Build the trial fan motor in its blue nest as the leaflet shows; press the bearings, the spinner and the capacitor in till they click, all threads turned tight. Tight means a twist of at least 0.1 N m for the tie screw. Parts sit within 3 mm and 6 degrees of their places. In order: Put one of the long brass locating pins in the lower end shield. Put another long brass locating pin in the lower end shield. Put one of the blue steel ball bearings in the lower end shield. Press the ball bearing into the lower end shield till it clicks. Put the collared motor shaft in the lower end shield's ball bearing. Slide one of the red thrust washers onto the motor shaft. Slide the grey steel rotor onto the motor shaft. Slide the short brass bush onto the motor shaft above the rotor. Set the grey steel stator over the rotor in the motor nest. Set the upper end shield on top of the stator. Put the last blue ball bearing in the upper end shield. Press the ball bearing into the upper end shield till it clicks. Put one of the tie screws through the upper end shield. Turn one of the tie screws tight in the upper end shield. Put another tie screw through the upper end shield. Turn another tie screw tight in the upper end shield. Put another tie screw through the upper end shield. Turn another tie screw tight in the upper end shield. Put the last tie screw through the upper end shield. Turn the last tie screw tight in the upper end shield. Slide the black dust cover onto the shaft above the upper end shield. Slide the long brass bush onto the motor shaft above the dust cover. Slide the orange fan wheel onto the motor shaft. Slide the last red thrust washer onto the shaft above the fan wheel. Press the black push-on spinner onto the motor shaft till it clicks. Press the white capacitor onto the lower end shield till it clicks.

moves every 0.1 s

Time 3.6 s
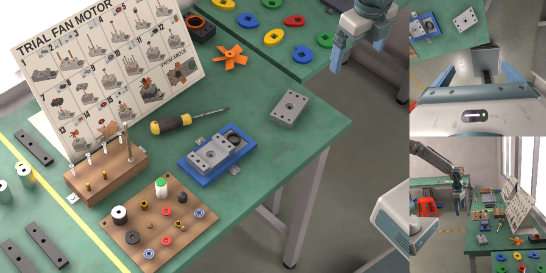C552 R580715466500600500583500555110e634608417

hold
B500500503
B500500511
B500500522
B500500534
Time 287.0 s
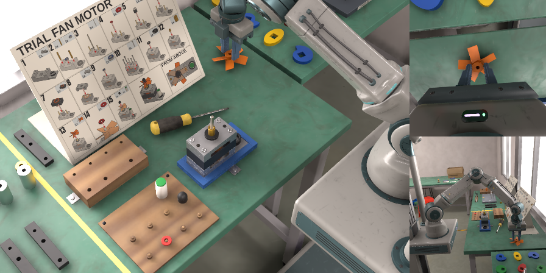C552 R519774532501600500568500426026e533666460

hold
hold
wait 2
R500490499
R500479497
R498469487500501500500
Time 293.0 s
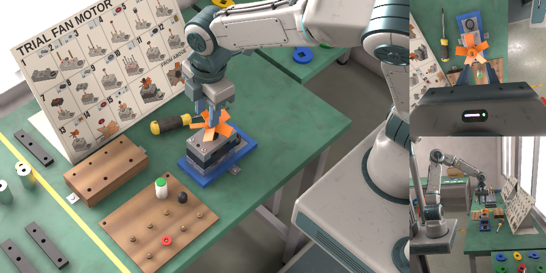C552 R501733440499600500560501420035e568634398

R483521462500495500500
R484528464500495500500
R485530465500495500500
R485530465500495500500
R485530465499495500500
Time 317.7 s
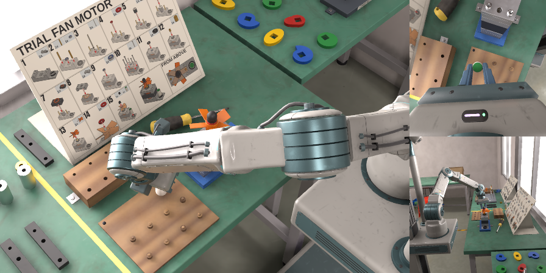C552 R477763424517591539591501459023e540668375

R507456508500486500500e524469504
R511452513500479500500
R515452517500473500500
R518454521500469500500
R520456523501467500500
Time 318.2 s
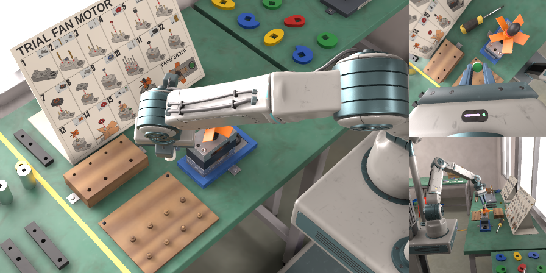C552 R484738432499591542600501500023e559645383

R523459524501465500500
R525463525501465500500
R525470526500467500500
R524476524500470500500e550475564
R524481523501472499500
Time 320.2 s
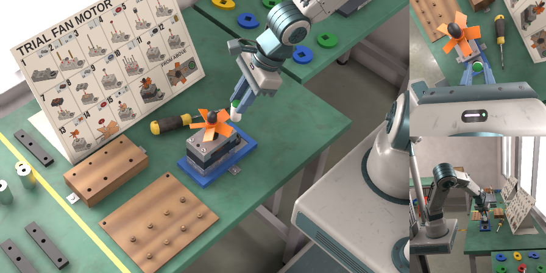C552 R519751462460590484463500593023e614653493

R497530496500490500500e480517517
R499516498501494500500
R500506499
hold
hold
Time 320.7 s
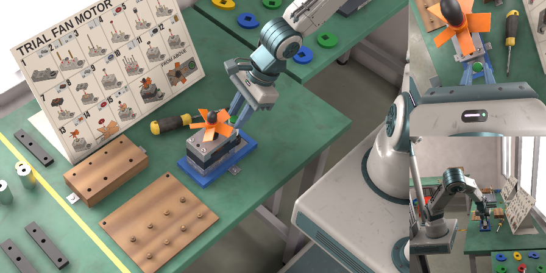C552 R518760460462590481454500589023e608657498

hold
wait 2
R501502500
R502504500
R502505499500500501500
R502505499
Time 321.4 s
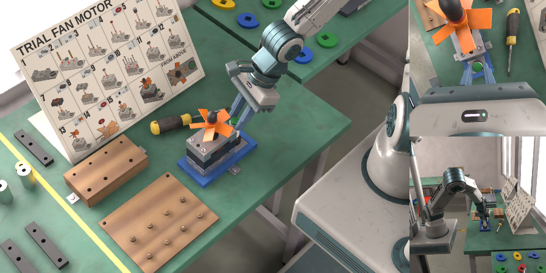C552 R519762460461590481454499589023e608657498

R502505499
R501505499
R500506500
R500506500
R500505500
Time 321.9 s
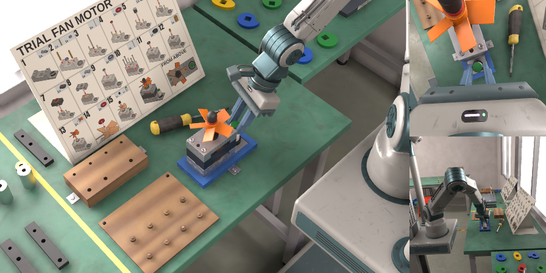C552 R519764460461590480454499589023e606657498

R501506500
R501505500
hold
hold
R501503500
R500505500
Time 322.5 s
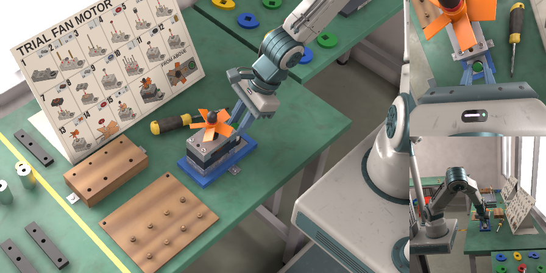C552 R519766460461590481454499589023e604657498

R500507500
R500508501
R501508501500500499500
hold
hold
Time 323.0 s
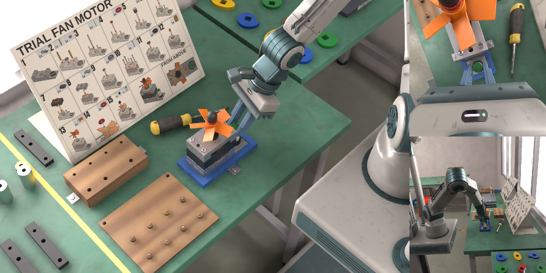C552 R519766460460589480454499589023e604657498

R501504501501500498511
R501501500
R499497499
R500497500500500500500
hold
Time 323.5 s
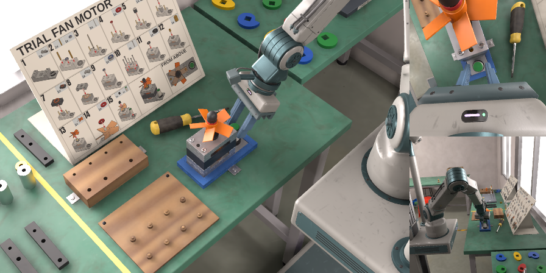C552 R519766460461590480454499589034e604657498

hold
hold
R501492500
R501483501
R505472504502500497500
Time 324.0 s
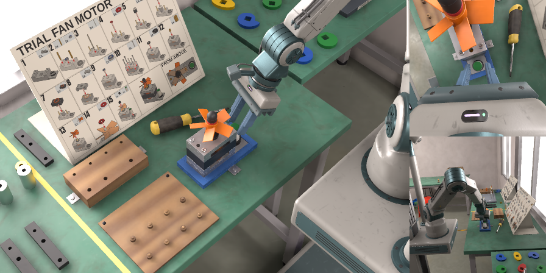C552 R519764460461590480454500589034e607657498

R510465509503500494500
R517463514505500490500
R522463518507500487540
R524463519507500486540
R525463519507500486531e514487484
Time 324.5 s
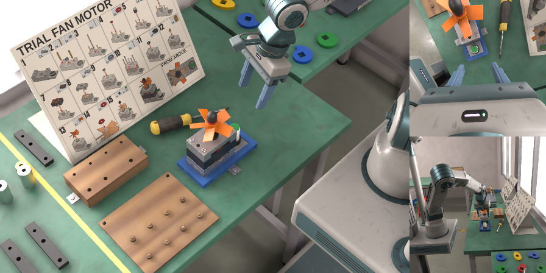C552 R528743468479597490454499589074e620651491

R524464519507500486500e510487484
R521467518507500487500e506487484
R516475514505500490500
R511483509503500493500
R505492505502500496500
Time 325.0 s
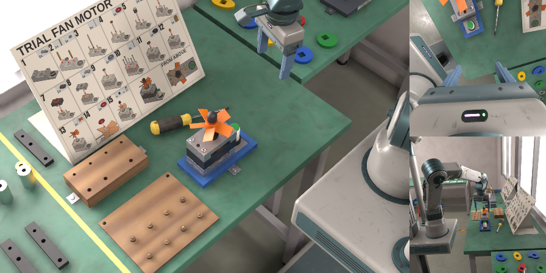C552 R539728476498600499454500589080e624645484

hold
hold
hold
hold
hold
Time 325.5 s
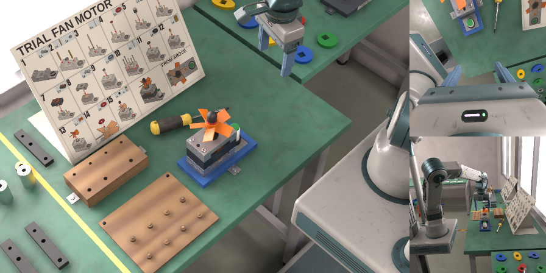C552 R539727476500600500454500589080e623645483

hold
hold
hold
hold
hold
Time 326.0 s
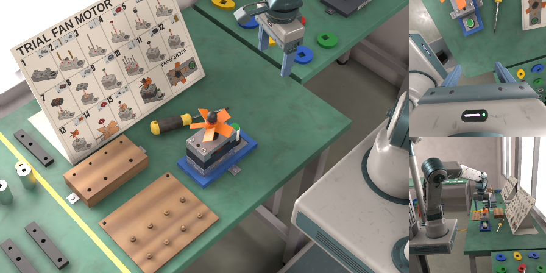C552 R539727476500600500454500589080e623645483

done
